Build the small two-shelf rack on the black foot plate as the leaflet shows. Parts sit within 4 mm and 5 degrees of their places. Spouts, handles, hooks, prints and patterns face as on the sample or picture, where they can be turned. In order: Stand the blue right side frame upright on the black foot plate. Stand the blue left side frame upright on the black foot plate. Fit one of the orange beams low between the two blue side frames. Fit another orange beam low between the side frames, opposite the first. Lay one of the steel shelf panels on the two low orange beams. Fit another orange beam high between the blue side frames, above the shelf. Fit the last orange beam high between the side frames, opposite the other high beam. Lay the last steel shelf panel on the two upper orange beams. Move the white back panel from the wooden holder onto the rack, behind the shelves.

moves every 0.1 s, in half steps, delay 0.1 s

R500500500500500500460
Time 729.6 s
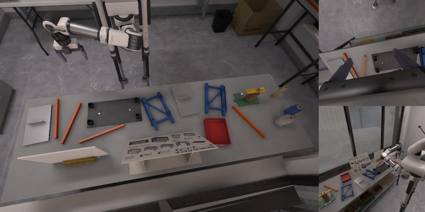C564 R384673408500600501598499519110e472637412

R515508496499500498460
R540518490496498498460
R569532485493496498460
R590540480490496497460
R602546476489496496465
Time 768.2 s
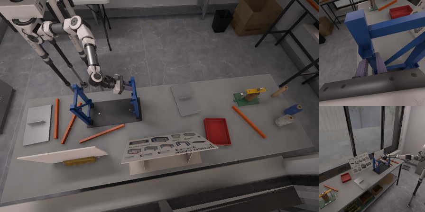C564 R470701379585552513515500401020e388651454

R501510502
R500512500
R500512500
R498512501
R498510501
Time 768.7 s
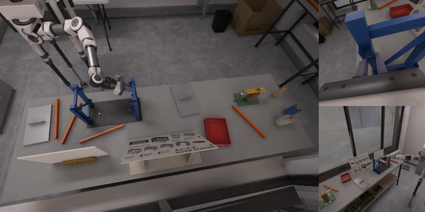C564 R470704379585552513515500401020e389653454

R498510501
R500514500
hold
R501500502
hold
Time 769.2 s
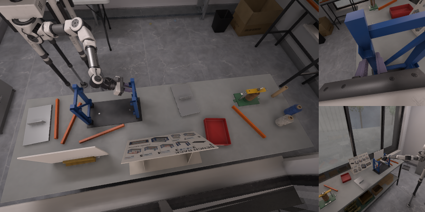C564 R470704379585551513515500401020e389653453

hold
hold
hold
R500500500
R501498502500500500519
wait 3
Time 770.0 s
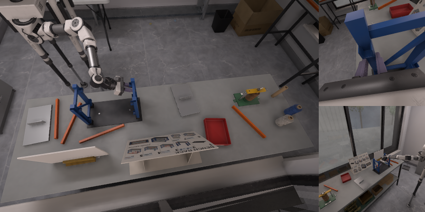C564 R470704379585552512515500401020e389653454

hold
hold
hold
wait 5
R499502498
R499504498
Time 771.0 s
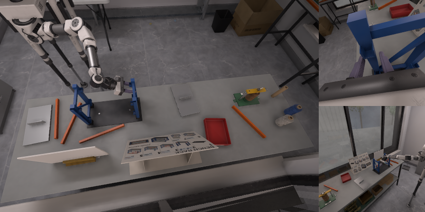C564 R470704379585552513515500401039e389653454

hold
hold
hold
R478484497
R451468492
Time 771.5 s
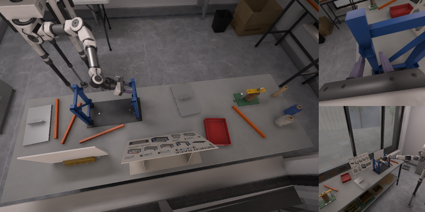C564 R470704379585552513515500401039e389652454

R428454487501500502500
R418446484502502503494e494476512
R418434474507508510500e498490511
R423424468512514516500e498492504
R422424459514518522500e491482492
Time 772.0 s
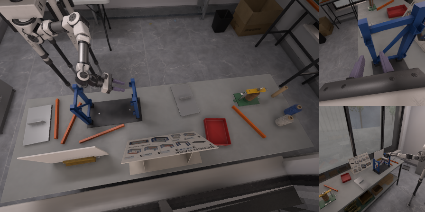C564 R453693375584554512512502401037e387647456

R417430453514522522500e493490480
R410440447514524522500e492490473
R407448447514524522500
R403454445513524520500
R399462443513526520500
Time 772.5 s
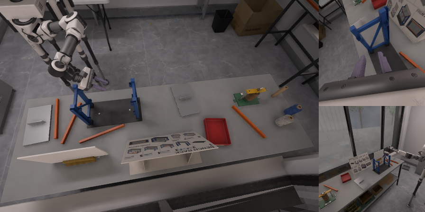C564 R431676364574567504492515401033e385643452

R397472443510526520500
R395480441510526520500
R394492439509528518500
R393504438509530518500
R394518439506530518500
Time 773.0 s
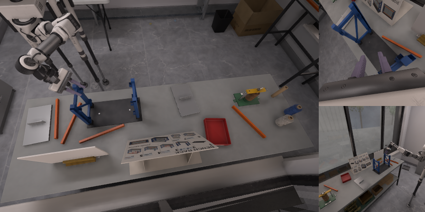C564 R405669349561579496466521408033e380639440

R395530441506530518500
R401544445505530516500
R403556445505530516500
R409568449504532515500
R416576451504532515500
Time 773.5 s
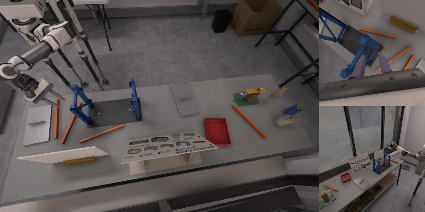C564 R379678335547587486441519422033e377643429

R422584456501532514500
R426588458500532513500e504560472
R432594463500532513500
R438598464498534511500
R443602468496534511500
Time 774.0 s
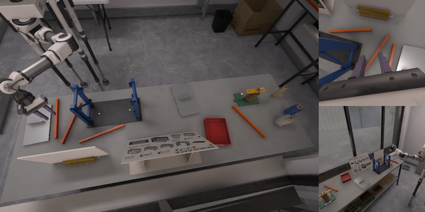C564 R357701323529593476418511444033e377659419

R446604468496534511500
R451606472496532511500
R455602474494530509500
R464584482495526506500
R476560488495518504500
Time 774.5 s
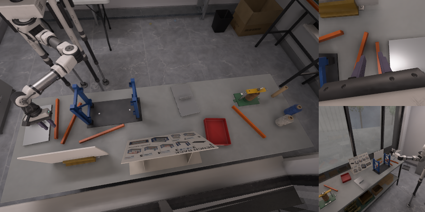C564 R345725317514593467406503467033e378673417

R488532494497510502500
hold
hold
hold
hold
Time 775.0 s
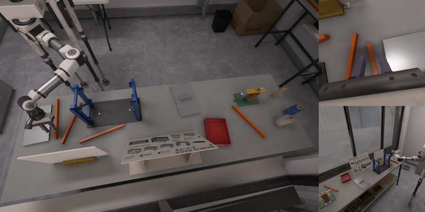C564 R342733315509593464403500476033e378678417

R499514518
R496526535
R496538538500498500500
R496538525
R497540512
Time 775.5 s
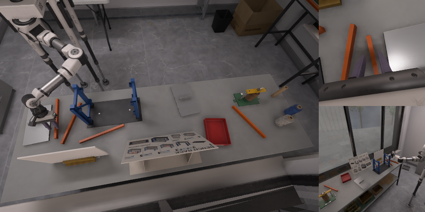C564 R341740322509593464403500475033e381681421

R501536504
R501522502
R500508500
hold
R500500500500500500466
R500500500
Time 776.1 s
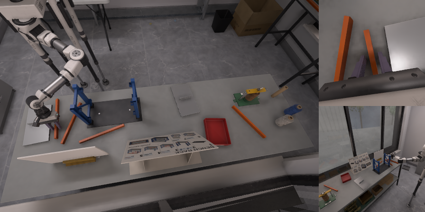C564 R341745322509593464403500475033e381683421

hold
hold
hold
hold
hold
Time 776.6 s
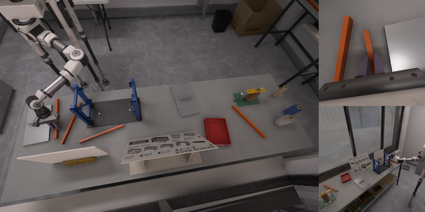C564 R341745322509593464403500475012e381683421

hold
R497482510501504502500
R496466525501510502500
R492458556504520502500
R488464584507530502500
R487468600508536504500
R490468603508538504500
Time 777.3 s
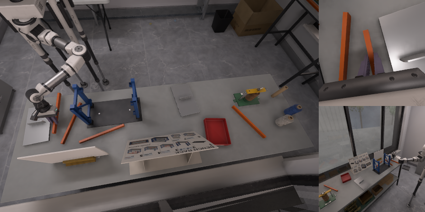C564 R340738332504593465401499488012e385680430

R494464602508538504500e526494588
R499462601506538505500
R505458599505540506500
R512456599505540506500
R519452596504538505500
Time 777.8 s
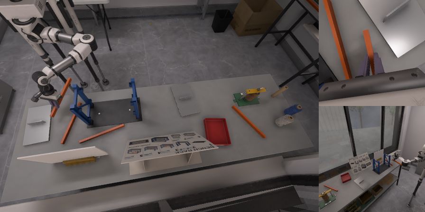C564 R339728360487595470403495524012e393678458

R529450591502538506500
R538448584500538507500
R548448577499540508500
R559448565498538507500
R572448556496538508500
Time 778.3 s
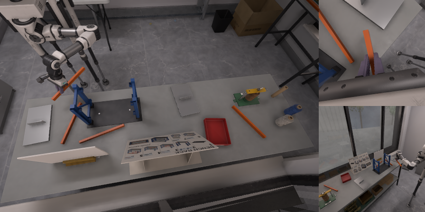C564 R347716379474594476415491552012e393678477

R583452540496538508500
R589458528494538509500
R594466515494536509500
R598472504492536509500
R600478493490536510500e506492465
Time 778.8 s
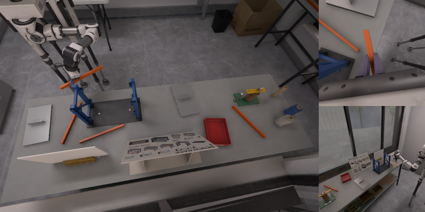C564 R368705388460590481438488577012e391682485

R601484484490536510500e509470458
R600490477489534508500e509454448
R598494471486534508500e507452437
R595498466486532508500e503444428
R592504466486530508500e501456412
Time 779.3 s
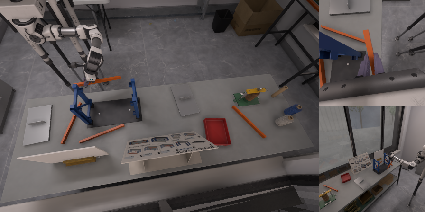C564 R392701384446583487466493594012e393675474

R574502469488524507500e498474414
R553502477491518504500e496486428
R526502488e497490460
Re499492486
R502500499
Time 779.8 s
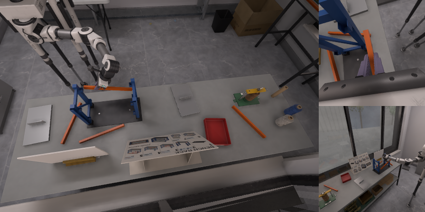C564 R408702378438578491485500599012e392669456

hold
hold
R502498483
R505496466502502499500
R506498455503502498500
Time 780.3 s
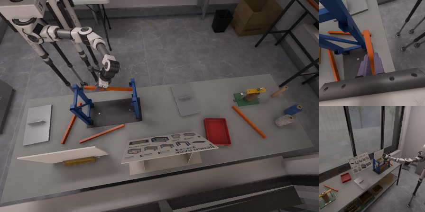C564 R409702377439578490484500599012e392669455

R506504458504500495500
R504518475503500490500
R500530490502500483500
R500538500503500480500
R498538501504500479500
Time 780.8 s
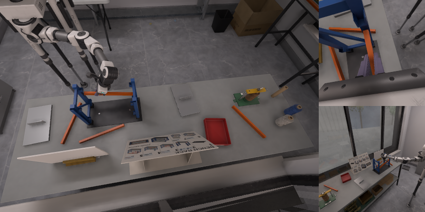C564 R409707369445583493485498599012e391668447

R498538501504500479500
R497536500504500479500
R500532500503500480500
R500526500501500484500
R500516500
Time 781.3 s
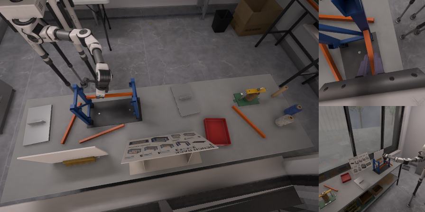C564 R409715369458591496485498599012e391669451

R500504500500500497500
hold
hold
hold
R500502500
R500506500500500497500
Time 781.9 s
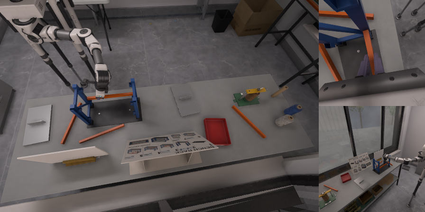C564 R409717369461592496485498599012e392669452

R500510500
R500510500
R501510502
R501510502
R501512502
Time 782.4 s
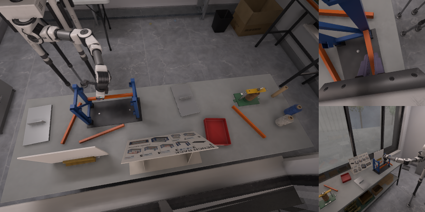C564 R409720369462592496485498599012e392670453

R500512500
R501512502
R501510502
R501510502
R500510500
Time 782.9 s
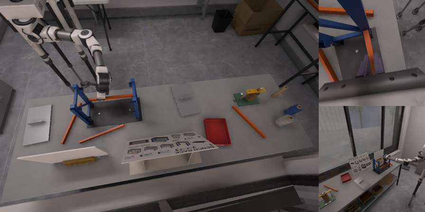C564 R409723369462592496485498599012e392672453

R500508500
R500498500
hold
hold
hold
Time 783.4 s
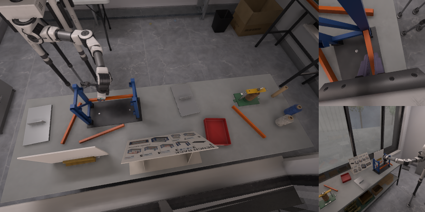C564 R409724369462592496485498599012e392672453

hold
hold
R500498500500500500514
hold
hold
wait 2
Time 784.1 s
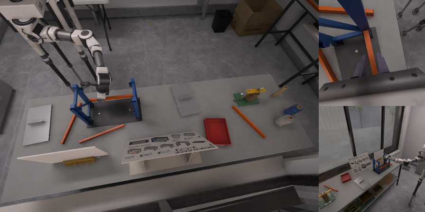C564 R409724369462592496485498599026e392672453

hold
R500472500
R498442501500500500507
R497412500
R496398498
R492386496
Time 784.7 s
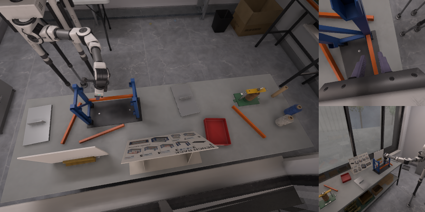C564 R409711369462592496485498599033e392667452

R486382495
R478382491502494499500
R472384486502486496500
R458394477501478494500
R444406469501470492500
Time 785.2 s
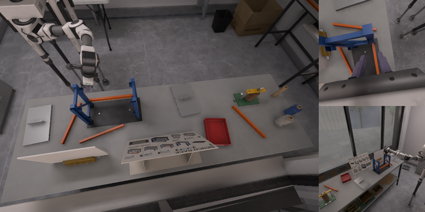C564 R404682366464593494479498598033e388653449

R428432457501466492500e480444500
R413460445501464492500
R409498439500464493500
R411530435500464493500e497500490
R421554435497464492500e506522481
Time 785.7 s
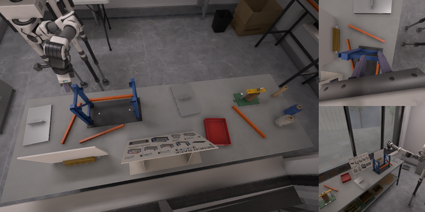C564 R384671354475596486451500587033e383640448

R427568433495464494500
R436578435496464495500
R443582435495464496500
R452588436494464495500
R458592434492464496500
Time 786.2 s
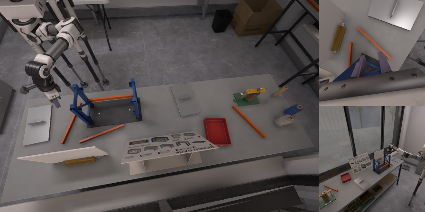C564 R367689338486596477426506567033e383645442

R463594435493466498500
R469596433492466499500
R477596432490464497500
R484596432490464497500
R488596431489464498500
